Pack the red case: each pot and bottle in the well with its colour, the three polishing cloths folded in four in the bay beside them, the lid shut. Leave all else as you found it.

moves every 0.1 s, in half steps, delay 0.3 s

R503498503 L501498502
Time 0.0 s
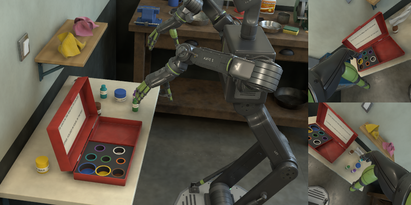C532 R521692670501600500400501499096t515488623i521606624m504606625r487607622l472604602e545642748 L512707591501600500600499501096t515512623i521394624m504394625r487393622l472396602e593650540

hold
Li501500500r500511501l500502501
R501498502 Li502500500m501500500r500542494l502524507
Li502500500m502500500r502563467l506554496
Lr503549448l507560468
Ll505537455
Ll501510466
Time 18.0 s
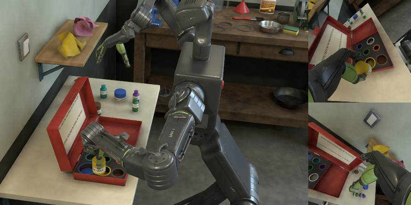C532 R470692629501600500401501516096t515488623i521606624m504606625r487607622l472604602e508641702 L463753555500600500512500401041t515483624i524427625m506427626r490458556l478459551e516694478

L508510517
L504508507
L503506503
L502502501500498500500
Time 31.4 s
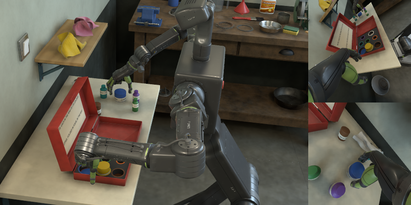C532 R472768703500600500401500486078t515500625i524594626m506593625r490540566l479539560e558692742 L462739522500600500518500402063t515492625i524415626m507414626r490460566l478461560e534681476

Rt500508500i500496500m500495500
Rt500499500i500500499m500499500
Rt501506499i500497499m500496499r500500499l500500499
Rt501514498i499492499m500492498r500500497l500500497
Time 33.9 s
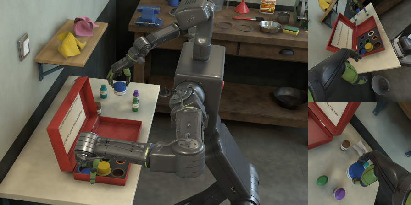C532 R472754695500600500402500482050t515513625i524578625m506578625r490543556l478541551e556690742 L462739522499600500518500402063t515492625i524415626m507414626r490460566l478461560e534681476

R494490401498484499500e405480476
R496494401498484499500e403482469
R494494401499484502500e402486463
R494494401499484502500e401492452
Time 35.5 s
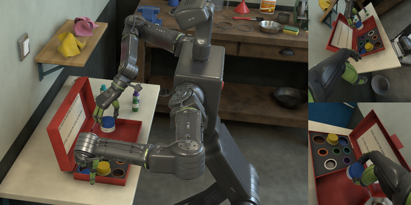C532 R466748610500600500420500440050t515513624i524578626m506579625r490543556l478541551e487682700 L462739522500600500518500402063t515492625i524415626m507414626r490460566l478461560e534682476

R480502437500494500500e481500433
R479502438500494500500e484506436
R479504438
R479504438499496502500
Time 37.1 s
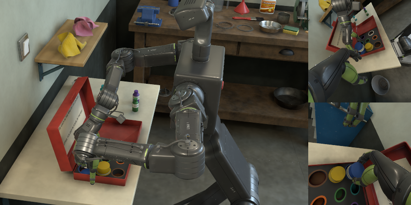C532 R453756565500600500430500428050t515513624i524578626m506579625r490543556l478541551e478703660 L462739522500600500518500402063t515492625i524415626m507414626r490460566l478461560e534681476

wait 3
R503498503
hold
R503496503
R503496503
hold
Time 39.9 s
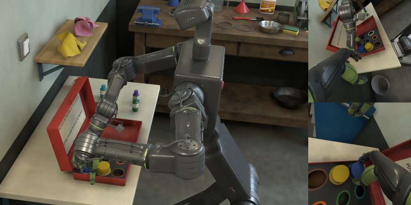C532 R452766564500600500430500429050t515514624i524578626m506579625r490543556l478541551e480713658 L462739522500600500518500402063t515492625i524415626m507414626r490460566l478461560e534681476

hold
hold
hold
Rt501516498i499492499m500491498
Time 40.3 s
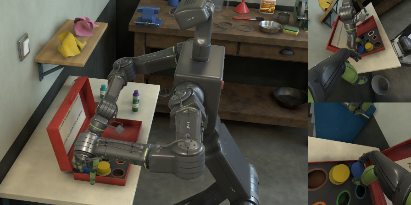C532 R451767564500600500430500429050t516513624i524578626m506579625r490543556l478541551e481713658 L462739522500600500518500402063t515492625i524415626m507414626r490460566l478461560e534681476

Rt500505500i500497500m500497500
Rt500499500i500501500m500501500
Rt500497500i500503500m500503500
Rt500496500i500505500m500505500
Rt500493500i500508500m500508500r500498504l500500503
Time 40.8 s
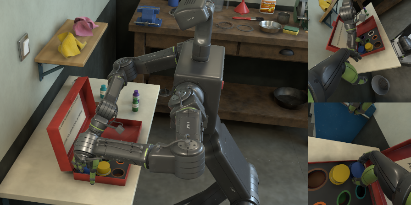C532 R452767564500600500430500429051t516513624i524579626m506579625r490543556l478541551e481713658 L462739522500600500518500402063t515492625i524415626m507414626r490460566l478461560e534681476

R501498502t500495500i500506500r500499504l500499503
Rt500498500m500503500r500498507l501498506
Rl500499503
Rr500500503l500500503
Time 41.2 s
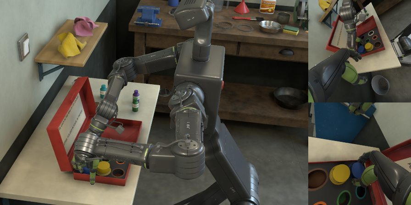C532 R452767564500600500430500428062t515508625i524585626m506585626r490542557l478541552e481713658 L462739522500600500518500402063t515492625i524415626m507414626r490460566l478461560e534681476

Rr500500502l500500502
Rr500500502
Rr500500502l501500501
Rl501500501
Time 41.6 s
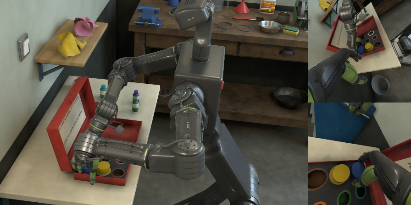C532 R452767564500600500430500429067t515506625i524588626m506588626r490541564l478540558e481713658 L462739522500600500518500402063t515492625i524415626m507414626r490460566l478461560e534681476

R501492502r500500501
R503486503
R503478503
R505470503
R508464510
R511460522500502500500
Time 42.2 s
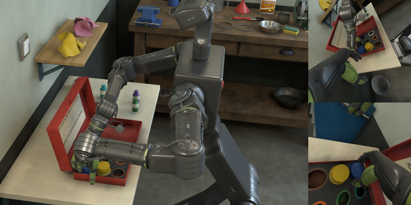C532 R452766564500600500430500429067t515506625i524588626m506588626r490541566l479540559e480713658 L462739522500600500518500402063t515492625i524415626m507414626r490460566l478461560e534681476

R515460537500504500500
R523464552500506500500
R529468570500508500500e502494561
R532470581500508500500
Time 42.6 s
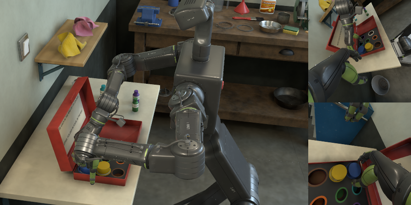C532 R452760566500600500430500429067t515506625i524588626m506588626r490541566l479540559e479709661 L462739522500600500518500402063t515492625i524415626m507414626r490460566l478461560e534681476

R535472586500508500500
R534472588500508500500
R531476591501510498500t500506500i499498500m500497500r500500499
R528480595501512498500t500502500i500498500m500498500r500499500
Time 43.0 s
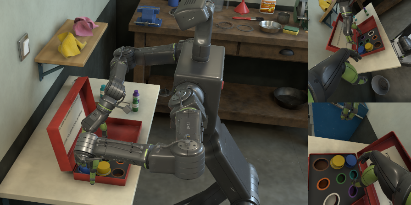C532 R458752580500600500426500433067t515506625i524588626m506588626r490541566l479540559e480707675 L462739522500600500518500402063t515492625i524415626m507414626r490460566l478461560e534681476

R521486599501516498500t500506500i500498500m500497500
R516490602500518500500t499500500i500498500
R511496605500518500500t500504500m500497500
R509498606502520499500t500499500i500501500m501500500r500501500
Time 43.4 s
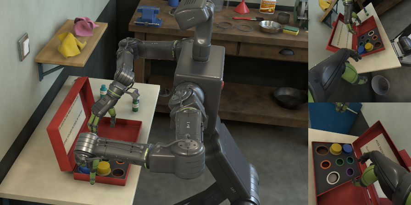C532 R464747599500600499421499438062t515509625i524586626m506586626r490540566l479540559e484704693 L462739522500600500518500402063t515492625i524415626m507414626r490460566l478461560e534681476

R508498608502522499500i500499500m501500500
R506498607500522500500t500499500i500501500m500499500
R506500607500520500500t500505500i500498500m500497500r500500499
R508500608500520500500t500501500i500497500m500498500r500499500
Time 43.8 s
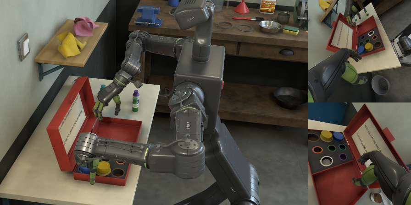C532 R466746622500600500413500450058t515511625i524585626m506584626r490540566l479540559e495702711 L462739522500600500518500402063t515492625i524415626m507414626r490460566l478461560e534681476

R509498606500522500500t500506499m500497499r500500499
R507498605501522498500t500499500i500498500m500499500r500500501
R503500602502518499500
R498502599502516501500t500498500i500499500
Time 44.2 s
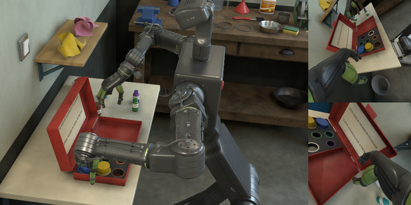C532 R467746644499600499407499465055t515513625i524583626m507582626r490540566l479540559e513701728 L462739522500600500518500402063t515492625i524415626m507414626r490460566l478461560e534681476

R489504592500516500500
R483506587500512500500m500499500
R475508578500510500500i500499500
R469510575500508500500t500501500
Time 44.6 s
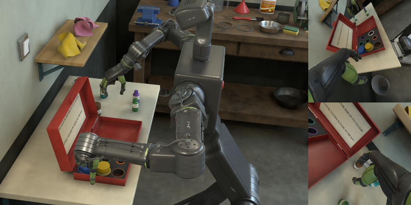C532 R468746666500600500402500478054t515513624i524582626m507581626r490540566l479540559e532698738 L462739522500600500518500402063t515492625i524415626m507414626r490460566l478461560e534681476

R468510572500506500500i500499500
R468510572500506500500m500499500
R468510572502508501500t500501500i500499500
R469510570502508501500
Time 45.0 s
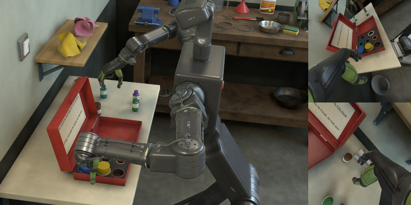C532 R462748683500600500401500486052t515513624i524581626m507580626r490540566l479540559e542696740 L462739522500600500518500402063t515492625i524415626m507414626r490460566l478461560e534681476

R473508561500506500500
R478506552499504502500
R484504537
R492502523500502500500
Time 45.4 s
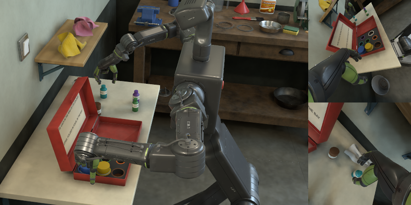C532 R455751698500600500400500491051t515514624i524580626m507579626r490540566l479540559e544696741 L462739522500600500518500402063t515492625i524415626m507414626r490460566l478461560e534681476

R497500510
hold
L502498501
R502498501
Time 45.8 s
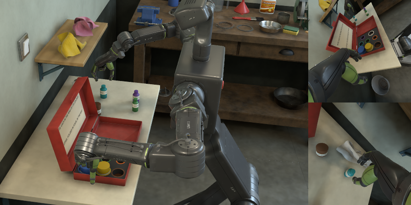C532 R451752707500600499400500493050t515514624i524580626m507579626r490540566l479540559e544696741 L462739522500600500518500402063t515492625i524415626m507414626r490460566l478461560e534681476

R502500501m500499500
R502502501t500506499i500497499m500497499r500500499
R501506498t500504500i500496500m500496500
R501512498t500505500i500497500m500497500
R501516498t500500501i500498500m500499500
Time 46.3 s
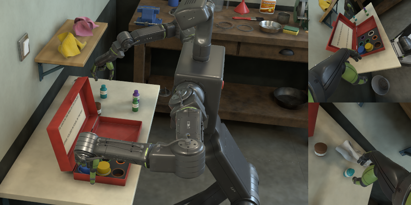C532 R451753707500600500400500494050t515514624i524579626m506579626r490540566l479540559e544696741 L462739522500600500518500402063t515492625i524415626m507414626r490460566l478461560e534681476

R502520499t500506499i500497499m500497499
R503524497t500499500i500499500m499500500
R501526498m500501500
R501524498
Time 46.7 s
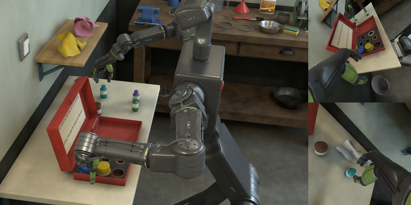C532 R450756707500600500400500494041t515519624i524575625m506575625r490540566l479540559e544697740 L462739522500600500518500402063t515492625i524415626m507414626r490460566l478461560e534681476

R502518501
R502514501
R502510501
R502506501
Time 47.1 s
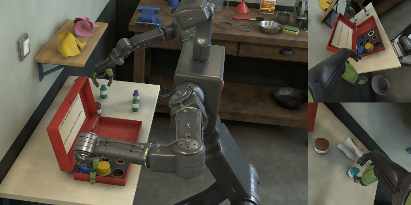C532 R450761706500600500400500494041t515519624i524575625m506575625r490540566l479540559e543699740 L462739522500600500518500402063t515492625i524415626m507414626r490460566l478461560e534681476

hold
hold
hold
hold
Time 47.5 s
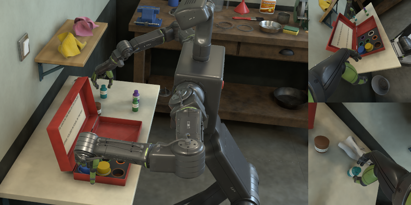C532 R451763706500600500400500494042t515518624i524575625m506576625r490540566l479540559e543700740 L462739522500600500518500402063t515492625i524415626m507414626r490460566l478461560e534681476

hold
hold
R501498498
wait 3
Rt500505500i500495500m500496500
hold
Ri500495500m500496500
Rt500504500i500495500m500496500
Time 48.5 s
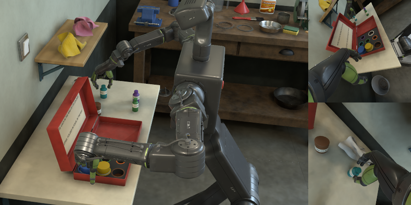C532 R450763706500600500400500494042t515519624i524575625m506575625r490540566l479540559e542700740 L462739522500600500518500402063t515492625i524415626m507414626r490460566l478461560e534681476

Ri500495500m500496500
Rt500504500i500495500m500496500
Rt500504500i500495500m500496500
Rt500504500i500495500m500496500
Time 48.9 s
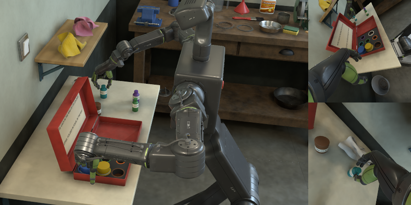C532 R450763706500600500400500494031t515524624i524568625m506570625r490540566l479540559e542700740 L462739522500600500518500402063t515492625i524415626m507414626r490460566l478461560e534681476

Rt500504500i500495500m500496500
Rt499504500i500495500m500496500
Rt499499500i500499500m500496500
Rt500499500m500495500
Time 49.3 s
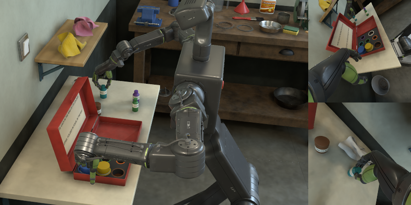C532 R450763706500600500400500494019t516529624i524561626m506565625r490540566l479540559e542700740 L462739522500600500518500402063t515492625i524415626m507414626r490460566l478461560e534681476

Rm500495500
Rt501506499i500497499m500500499
Rt501512497i499494498m500499498r500500498l500500499
Rt501517495i499492497m500496497r500500497l500500497
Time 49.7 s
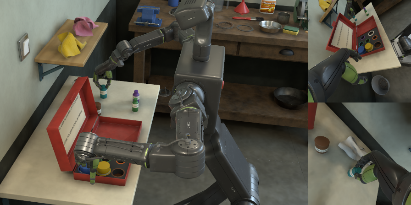C532 R450763706500600500400500494017t515528625i524560626m506561625r490540566l479540559e542700740 L462739522500600500518500402063t515492625i524415626m507414626r490460566l478461560e534681476

Rt500510497i499494498m500496498r500500497
Rr500500497l501501498
Rt501509498r500500497l501501498
Rr500500497l501501498
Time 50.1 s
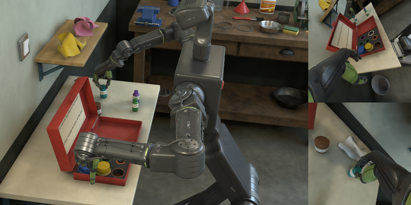C532 R450763706500600500400500494014t515531624i524558625m507561625r490540563l478540557e542700740 L462739522500600500518500402063t515492625i524415626m507414626r490460566l478461560e534681476

hold
R502496501r500501497l500500498
R502492501
R502482501l500500498
R504472501
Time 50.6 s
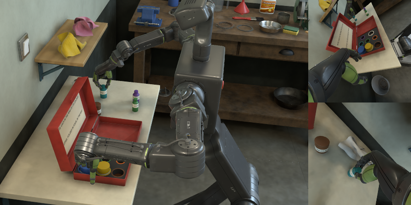C532 R450763706500600500400500494014t514530624i524558625m507561625r490540560l479541554e542700740 L462739522500600500518500402063t515492625i524415626m507414626r490460566l478461560e534681476

R509464496t502510498m499496499r499501499l500501498
R515460490
R523460475500496500500
R533464461500494500500r500501499
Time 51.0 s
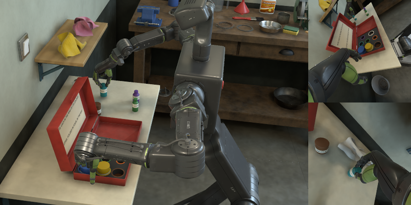C532 R450761706500600500400500494014t514530624i524558625m507561625r490541558l479541552e543699740 L462739522500600500518500402063t515492625i524415626m507414626r490460566l478461560e534681476

R545470448500494500500
R553474436500492500500
R551478427500488500500t502511497i498493498m500496498r500501500e504490501
R542482420500486500500t502513496m500495498e488494499
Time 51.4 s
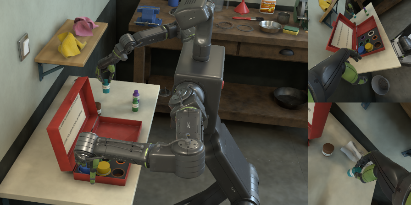C532 R455752701500600500400500491014t515531625i524558625m506560625r490542556l478542551e546697741 L462739522500600500518500402063t515492625i524415626m507414626r490460566l478461560e534681476

R530486413500484500500t502514496i498492498m500494498e466502495
R521492406498482499500t501511496m500496498
R512494402498480499500t501512496i498491497m500495498
R509496399500478500500t501509497i499493497m500497498
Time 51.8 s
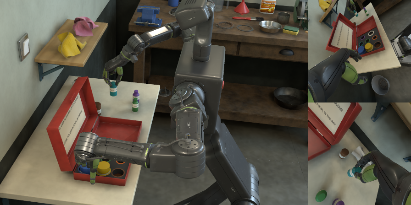C532 R465748686499600500401500484014t515531624i524559626m506560625r490543556l478542551e547695741 L462739522500600500518500402063t515492625i524415626m507414626r490460566l478461560e534681476

R507496398500478500500m500497499
R504494400498478499500i499494498
R502494401498480499500e410510457
R499496404500480500500
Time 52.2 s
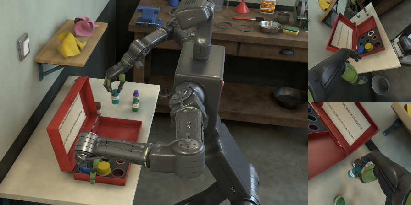C532 R469747665500600500405500469014t515531624i524558626m506560625r490543556l478542551e533698738 L462739522500600500518500402063t515492625i524415626m507414626r490460566l478461560e534681476

R494498407500480500500
R492498409500482500500
R490498408499482502500
R489498410498482501500
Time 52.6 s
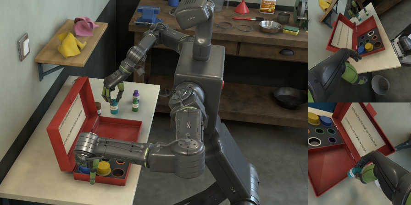C532 R469746644500600500411500455014t515531624i524558626m506560625r490543556l478542551e514701729 L462739522500600500518500402063t515492625i524415626m507414626r490460566l478461560e533681476

R491498411498482499500
R491498412500482500500t502511497i498493497m500496498
R488498416499484502500t502509498i499493498
R485498419499486502500t502511497
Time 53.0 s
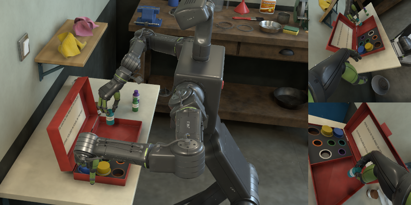C532 R466746624500600500418500443014t515531624i524558626m506560625r490543556l478542551e498703714 L462739522500600500518500402063t515492625i524415626m507414626r490460566l478461560e533681476

R481498424498490501500t502512497i499492498
R477500432498492499500t501511497i498493497
R475502437500494500500t501512497i498492497
R475500439499496502500t502514496m500495498
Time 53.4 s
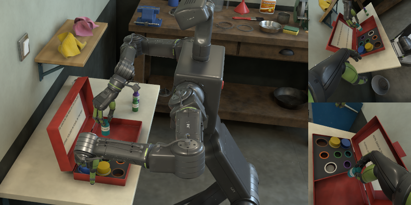C532 R463746605500600500425500434014t515531624i524558626m506560625r490543556l478542551e487704698 L462739522500600500518500402063t515492625i524415626m507414626r490460566l478461560e534681476

R476502444499496502500
R480506453
R485510465498498501500t502509498i498494498m500497499
R490516475498498501500
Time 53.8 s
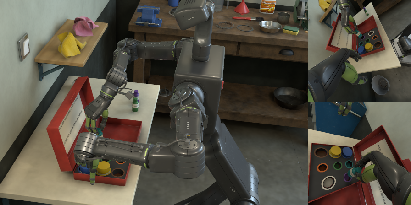C532 R458747591500600500428500430013t514531624i524558625m506560625r490543556l478542551e481703685 L462739522500600500518500402063t515492625i524415626m507414626r490460566l478461560e534681476

R493518486
R497518495
R501514498
R502510499
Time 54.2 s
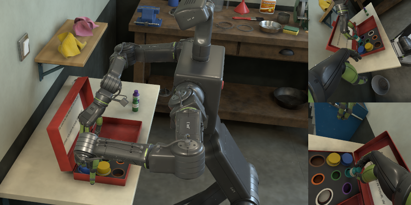C532 R454749582500600500430500429014t515530624i524558626m506560625r490543556l478542551e480705677 L462739522500600500518500402063t515492625i524415626m507414626r490460566l478461560e534681476

R502504501
hold
hold
hold
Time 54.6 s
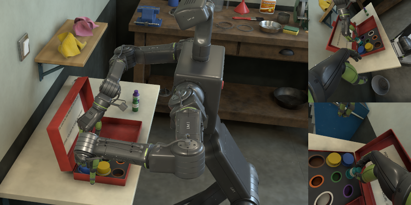C532 R453753581500600499430499429014t515530624i523558626m506560625r490543556l478542551e480707675 L462739522500600500518500402063t515492625i524415626m507414626r490460566l478461560e534681476

hold
R503498503
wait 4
R501498502
R501500502
R499502502
R499504502
R499506502
R502508501
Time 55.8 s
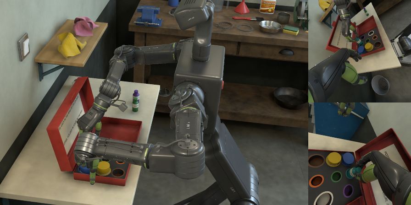C532 R453754581500600499430499429014t515530624i523558626m506560625r490543556l478542551e480707676 L462739522500600500518500402063t515492625i524415626m507414626r490460566l478461560e534681476

R502510501
R502512501
R501514502
R503514503
